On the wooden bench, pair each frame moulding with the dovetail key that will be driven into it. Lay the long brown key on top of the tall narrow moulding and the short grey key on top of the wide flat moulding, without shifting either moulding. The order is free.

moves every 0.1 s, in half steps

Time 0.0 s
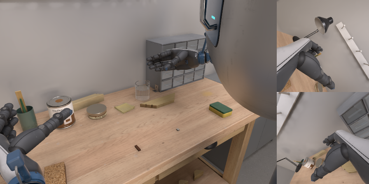C526 R520569467411521459460508591136t521485675i530648677m506649678r482650673l460647646e580461508 L429568357511486598599500489136t521515675i530352677m506351678r482350673l460353646e519567209

R502498496 L502498496
Ri499500500m500498500
Ri497500500m500473498r500485502l500497502
Ri494500500m501437479r501441491l502469509
Ri493500499m502422446r502416458l509424494
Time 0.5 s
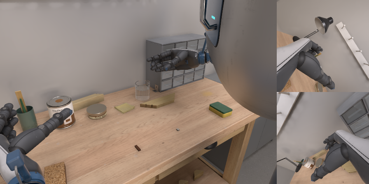C526 R520569466411521459460508591128t521485675i527648677m506619674r482628674l460639650e580461508 L429568357511486598599500489136t521515675i530352677m506351678r482350673l460353646e519567209

Rm503443438r503428424l511413455
Rm502475455r501466432l506444432
Rm501495482r501493463l502483450
Rm500498491r501500491l499502478
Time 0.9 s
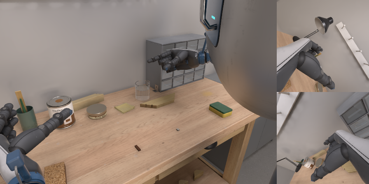C526 R520569466411521459460508591097t521484675i522643678m509562612r485557596l469554592e580461508 L429568357511486598599500489136t521515675i530352677m506351678r482350673l460353646e519567209

Ri499501500m500500494r501500498l501501494
R507502488504500497500t500503501i499498500l501501495
R517508473506498492500t500507501i500494500
R528518456509496487500t500510501i500491500
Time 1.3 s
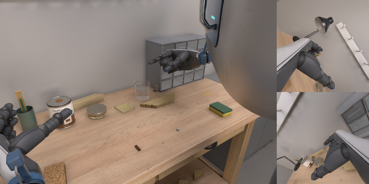C526 R521570464412523460460507591092t522487676i521640678m509562606r486557594l470556585e580462508 L429568357510486598599500489136t521515675i530352677m506351678r482350673l460353646e519567209

R535524444511496483500t500511501i500490500
R541534431514496478500t500510500i500490500
R546542422514494474500t500510500i500490500
R550550418516492470500t500511500i500490500
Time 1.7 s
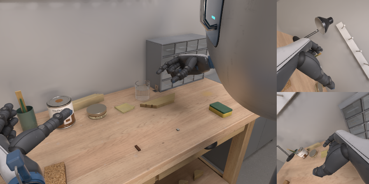C526 R529578452417540460459505591072t522501677i521627678m509562606r486557594l470556585e585467508 L430568357511486598599500489136t521515675i530352677m506351678r482350673l460353646e519567209

R549556417518492471500t500511500i500490500
R549562417519492469500t500511500i500489500
R547566421519492469500t500510500i500489494
R543570423519492469500t500509499i500489488
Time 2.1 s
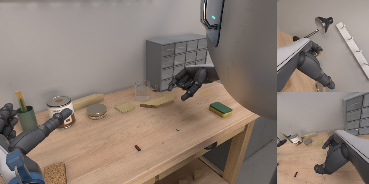C526 R540593434431563464455501589049t522516677i522611675m509562606r486557594l470556585e597478505 L430568357510486598599500489136t521515675i530352677m506351678r482350673l460353646e519567209

R540574426519492469500t500509494i501490482
R536578433516492470500t500510487i502491484
R530580444515494472500t500509484i502491490
R523576458514494474500t500504491i502490497
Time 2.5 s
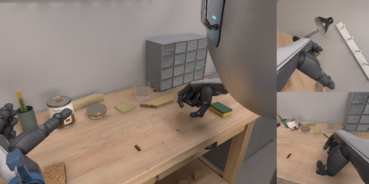C526 R547608423444577470452500588032t522527665i523600657m509562606r486557594l470556585e611494498 L430568357510486598599500489136t521515675i530352677m506351678r482350673l460353646e519567209

R517568468512494477500t501504491i501494499
R510556481508496484500t501506493i500495500
R506544489t501509494i500495500
R505528496t501510497
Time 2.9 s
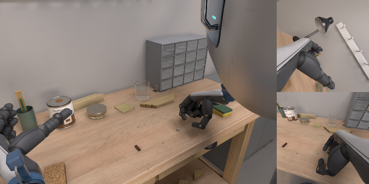C526 R550622419453584474450499587020t523535655i524592657m509562606r486557594l470556585e617504492 L429568357510486598599500489136t521515675i530352677m506351678r482350673l460353646e519567209

R504512497t501509500
Rt501504500
R501498498501500498500
Rt500501500
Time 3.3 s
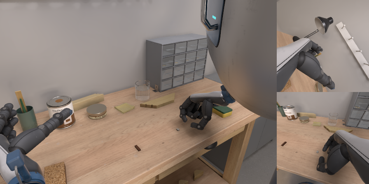C526 R550623419454585474450500587013t524541655i525590657m509562606r486557594l470556585e617505491 L429568357510486598599500489136t521515675i530352677m506351678r482350673l460353646e519567209

Rt500499500
Rt501502498i501495498m500500498r500500498l501500499
Rt500501500i500499500m500501500r500500499l501500500
R502496496t500502499i500498499m500501500
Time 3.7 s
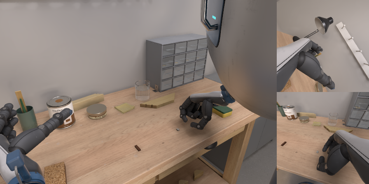C526 R550623419454585474450500587011t524543654i525588656m509562605r486557593l470556584e617505491 L429568357510486598599500489136t521515675i530352677m506351678r482350673l460353646e519567209

Rt500502501i500501501m500500501r500500501
R502496496
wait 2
R499498497
R488502496500498500500
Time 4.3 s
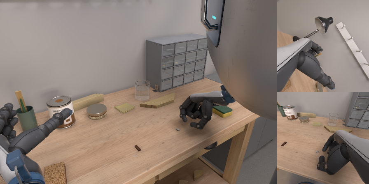C526 R550623419454585474450500587009t524544655i525589657m509562605r486557594l470556585e617505491 L429568357510486598599500489136t521515675i530352677m506351678r482350673l460353646e519567209

R476508494500496500500
R467516494500496500500
R466520496500496500500 L501498498
R470524502500496500500
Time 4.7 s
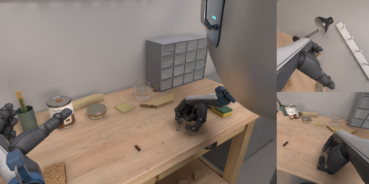C526 R544626418454585472448500585009t524545655i525589657m509562605r486557594l470556585e617508490 L429568357510486598599500489136t521515675i530352677m506351678r482350673l460353646e519567209

R477524506
R485522508
R490520506
R494514503
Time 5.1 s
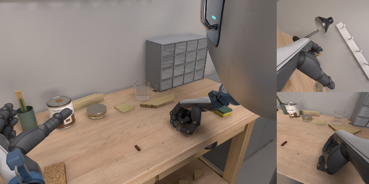C526 R540631420455585472447500585009t524545655i525589657m509562605r486557594l470556585e616511490 L429568357510486598599500489136t521515675i530352677m506351678r482350673l460353646e519567209

R496510500
hold
Rt499499500i499501500
hold
Rt499499501
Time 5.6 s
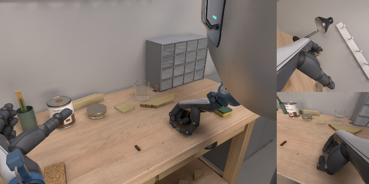C526 R539632420455585472447500585009t525545654i525588656m509562605r486557594l470556585e616511489 L429568357510486598599500489136t521515675i530352677m506351678r482350673l460353646e519567209

R500504500i499502501
hold
R501502498500500500500
R501500498t499503501i500498501
Rt499504501i500496501
hold
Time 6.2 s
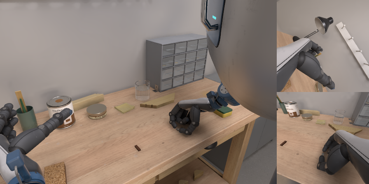C526 R539632420455585471446501584007t525546655i525587656m509561605r486557594l470556585e616511490 L429568357510486598599500489136t521515675i530352677m506351678r482350673l460353646e519567209

R502502496t500504500i501495500
Ri501495500
Rt499503500
Rt499503500i500495500
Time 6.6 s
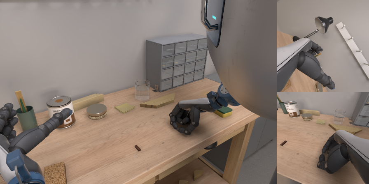C526 R539632420455585471447501584001t525549654i526582657m509561605r486557594l470556585e616511490 L429568357510486598599500489136t521515675i530352677m506351678r482350673l460353646e519567209

Rt499503500i500495500
Rt499503500i500495500
Rt499499500i500499500
Rt499501499i500498499m500500499r500500498l500500499
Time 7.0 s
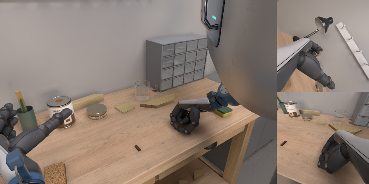C526 R539632420455585471447500585000t525551654i526579657m509561605r486557594l470556585e616511490 L429568357510486598599500489136t521515675i530352677m506351678r482350673l460353646e519567209

Rt500503498i501498498m500500495r500500496l500500496
Ri501497499r500500496
Rm500500495r500500496l501501496
Ri500497499m500500496r500500496l501501496
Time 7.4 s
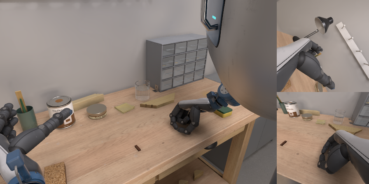C526 R539632420455585471447500585000t525551654i527578657m509561599r486557589l470556580e616511489 L429568357510486598599500489136t521515675i530352677m506351678r482350673l460353646e519567209

Rm500500496r500500496
Rm500500496r500501496l500501497
R503500499
R503494499m500501497r500502498l500501498
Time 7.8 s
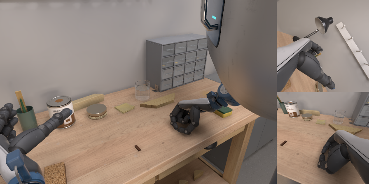C526 R539632420455585471447500585000t525551654i526578657m509562595r486557585l470558576e616511489 L429568357510486598599500489136t521515675i530352677m506351678r482350673l460353646e519567209

R503484499
R500472500r499502498
R499464502t500502500i500498499m500500501r499501500
R498460512500506500500m500500502l501499501
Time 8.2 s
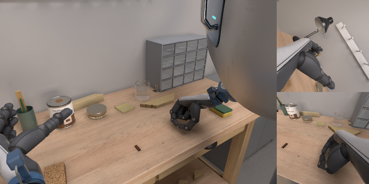C526 R539626421455585472447500585000t525551654i526578657m509562594r486559584l469558575e615508491 L429568357510486598599500489136t521515675i530352677m506351678r482350673l460353646e519567209

R497462528501512503500r500500502l501499502
R494468545501516503500m500500502
R491474559501520503500
R487482570501522503500t500503499i500497499
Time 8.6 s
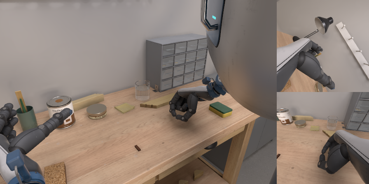C526 R537620431451584477457500591000t525551655i526579657m509562596r486559585l470557577e611501495 L429568357510486598599500489136t521515675i530352677m506351678r482350673l460353646e519567209

R484486580501526503500
R483490591501528503500t501504498i501496498m500500499r500500499l500500499
R484492598501532503500m500501498r500501498
R484496598501532503500l500501498
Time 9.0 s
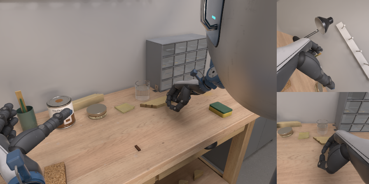C526 R533619450446583486476500597000t525551655i526578657m509563594r486559584l469557576e606494499 L429568357510486598599500489136t521515675i530352677m506351678r482350673l460353646e519567209

R484498598502532501500r500501498
R483500591502530501500m500500499
R484500585504528502500
R487504575504524502500
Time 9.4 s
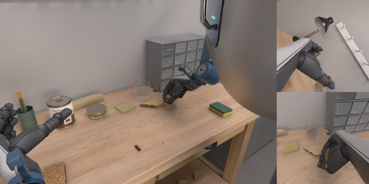C526 R530619467443582496493500600000t525551655i526578657m509563593r486560583l469558575e601489502 L429568357510486598599500489136t521515675i530352677m506351678r482350673l460353646e519567209

R488506566502522501500
R490510556500516500500
R491512547500512500500
R496516534503506499500
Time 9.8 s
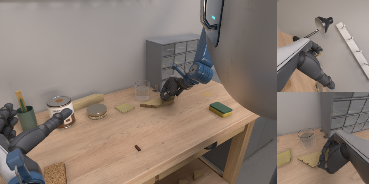C526 R527622481442582503505501600000t525551655i526578657m509563593r486560583l469558575e599488503 L429568357510486598599500489136t521515675i530352677m506351678r482350673l460353646e519567209

R499520520
R502520508
R502516501t500503499i500497499
Rm500500501r500500501l501500501
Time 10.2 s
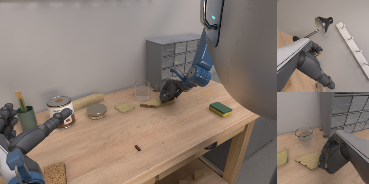C526 R527626483443582503505500600000t525551655i526578657m509563593r486560583l469558575e601491502 L429568357510486598599500489136t521515675i530352677m506351678r482350673l460353646e519567209

Rm500500502r500499502
R501498498t501503499m500499503l501499502
hold
hold
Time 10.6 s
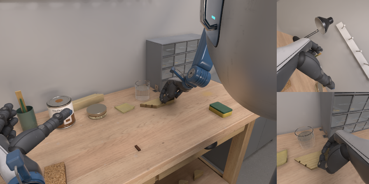C526 R527627483443582504506500600000t525551655i526578657m509562596r486559585l470557577e601492501 L429568357510486598599500489136t521515675i530352677m506351678r482350673l460353646e519567209

Rt500502499i500499499
Rt499500500i500499500m500501499l500501499
Rt500499500i500501500
R501496498
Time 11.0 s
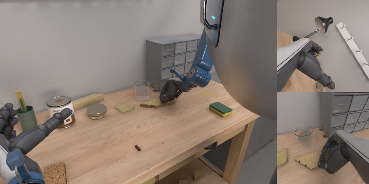C526 R527627483443582504506500600000t524551655i526579657m509563595r486559585l469558577e601492502 L429568357510486598599500489136t521515675i530352677m506351678r482350673l460353646e519567209

Rt500498500i500502500
Rt500496500i499506500m500500503r500500503l501498503
Rt500493500i499509500m500501505r500500504l501497504
Rm499502505r499501505l501498504
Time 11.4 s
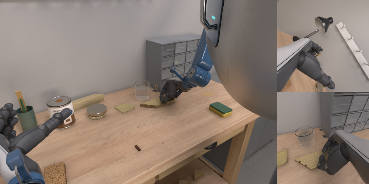C526 R527626483443582504506500600008t524545655i525586657m509563598r486559588l470556580e601492502 L429568357510486598599500489136t521515675i530352677m506351678r482350673l460353646e519567209

Rt500497500m499500503r500500503l500499503
Ri500502499m500500503r500500503l500500503
hold
Rm500500503r500499502l501500502
Rr500499502l500500502
Rm500499502
R502496496m500499502r500499501
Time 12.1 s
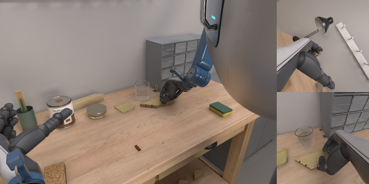C526 R527626483443582504506500600011t524544655i525590656m509563603r486558593l469555584e601492502 L429568357510486598599500489136t521515675i530352677m506351678r482350673l460353646e519567209

R502494496
R502486496l501500500
R501478498m500500501
R498470490
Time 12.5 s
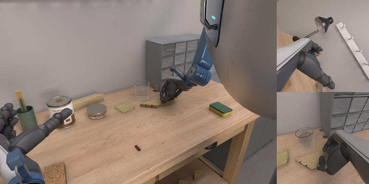C526 R527625482443582504506500600011t524544655i525590656m509562605r486557594l470555585e600490502 L429568357510486598599500489136t521515675i530352677m506351678r482350673l460353646e519567209

R496464478
R493462458500496500500t500496500i499503500
R487466439500488500500t500493500i499507500
R482472420500482500500t499492500i498508500
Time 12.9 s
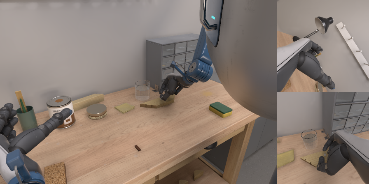C526 R525618475443582502503500600015t524541655i524593656m509562606r486557594l470555585e598487503 L429568357510486598599500489136t521515675i530352677m506351678r482350673l460353646e519567209

R479478407500478500500i499505500
R477482399500478500500
R475486394500476500500
R472488390498474499500
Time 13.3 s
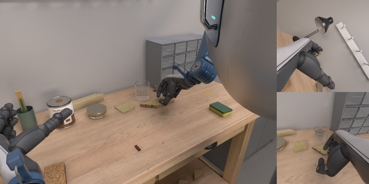C526 R521614456445583494488499599023t523536655i524598657m509562606r486557594l470555585e603495500 L429568357511486598599500489136t521515675i530352677m506351678r482350673l460353646e519567209

R473488393498474499500
R473492393498474499500
R474494391500476500500
R474496391499474502500
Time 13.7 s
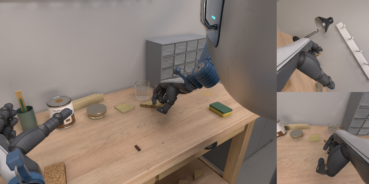C526 R516612435448584485471499596023t523535655i524598657m509562606r486557594l470555585e608508494 L429568357510486598599500489136t521515675i530352677m506351678r482350673l460353646e519567209

R474500391497474501500
R472502390498474499500
R472506390498476499500
R474512396498476499500
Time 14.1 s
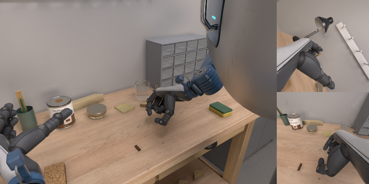C526 R511613415452585478458499591023t523535655i524598657m509562606r486557594l470555585e611523486 L429568357510486598599500489136t521515675i530352677m506351678r482350673l460353646e519567209

R477518404498476499500
R482524415498482499500
R487528432497490501500
R491532450
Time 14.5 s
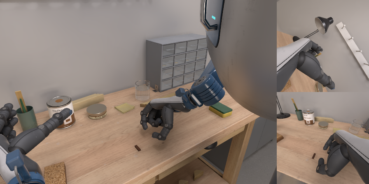C526 R506618396456585472446500584023t523535655i524598657m509562606r486557594l470555585e611537476 L429568357510486598599500489136t521515675i530352677m506351678r482350673l460353646e519567209

R495534470
R500528484
hold
hold
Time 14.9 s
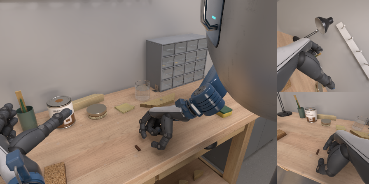C526 R505623391456585471445500584023t523535655i524598657m509562606r486557594l470555585e611542472 L429568357510486598599500489136t521515675i530352677m506351678r482350673l460353646e519567209

hold
hold
R489502494
R477508492
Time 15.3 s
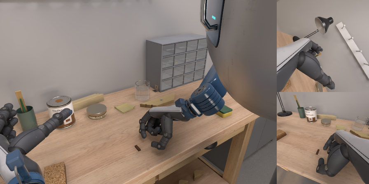C526 R505623391456585471445500584023t523535655i524598657m509562606r486557594l470555585e611542472 L429568357510486598599500489136t521515675i530352677m506351678r482350673l460353646e519567209

R466514491500502500500
R467518494
R472522497
R478524502
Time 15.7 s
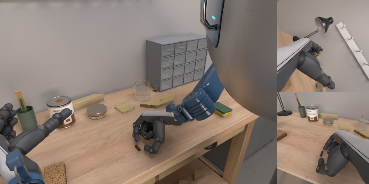C526 R498627390455585471446500584023t523535655i524598657m509562606r486557594l470555585e608547468 L429568357510486598599500489136t521515675i530352677m506351678r482350673l460353646e519567209

R486524506
R490520506
R494514506
R496510503
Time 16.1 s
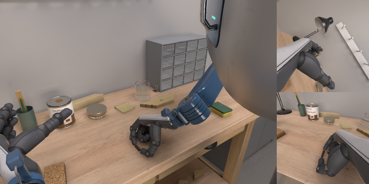C526 R495631391455585471446500584023t524536655i524597656m509562606r486557594l470555585e606549467 L429568357510486598599500489136t521515675i530352677m506351678r482350673l460353646e519567209

hold
R499506502i499502501
hold
Ri499503502
hold
R500504500i499504502
R501502498
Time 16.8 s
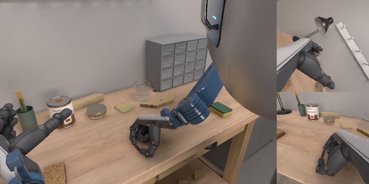C526 R495631391456585471446500584023t524535654i524596655m509562606r486557594l470555585e606549467 L429568357510486598599500489136t521515675i530352677m506351678r482350673l460353646e519567209

Rt500504501i500498502
Rt500506500i500496501
hold
Ri501495501
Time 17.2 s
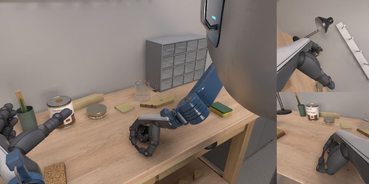C526 R495631392455585471446500584017t525540654i524594656m509562606r486557594l470555585e606549467 L429568357510486598599500489136t521515675i530352677m506351678r482350673l460353646e519567209

R504502497
Ri501496501
Rt500502500i500495500
Ri500495500
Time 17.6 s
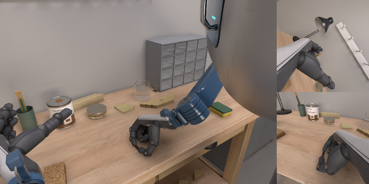C526 R495631391455585471446500584013t525541654i525590656m509562606r486557594l470555585e606549467 L429568357510486598599500489136t521515675i530352677m506351678r482350673l460353646e519567209

Rt499499500i499500500
Rt500501499i500498499m500500499r500500499l500500499
Rt500502499m500499495r500500496l501500496
Rt500504499i500496499
Rm500500495r500500496l501501496
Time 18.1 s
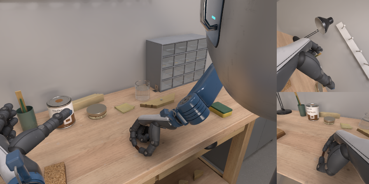C526 R495631391455585471446500584012t524541654i525588656m509561602r486557590l470555581e606549467 L429568357510486598599500489136t521515675i530352677m506351678r482350673l460353646e519567209

Rm500500495r500500496l501501496
Rr500500496
Rm500500496r500501496l500501497
Rm500501496l500501498
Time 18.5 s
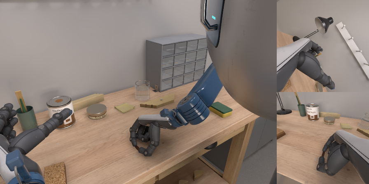C526 R495631391455585471446500584012t524541654i525588656m509561597r486557586l471556578e606549467 L429568357510486598599500489136t521515675i530352677m506351678r482350673l460353646e519567209

hold
R503494499r499502498l500501498
R503484499
R503472499t500503499i500497499
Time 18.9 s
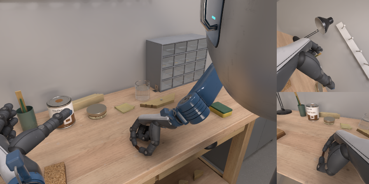C526 R495630391455585471446500584012t524541654i525588657m509562593r486559583l470558575e606549467 L429568357510486598599500489136t521515675i530352677m506351678r482350673l460353646e519567209

R499462502i500498499m500500501l500500501
R493456510500502500500m500500502r500500502
R482454520500506500500t500502500l501499502
R471458532500514500500m500500502l501499502
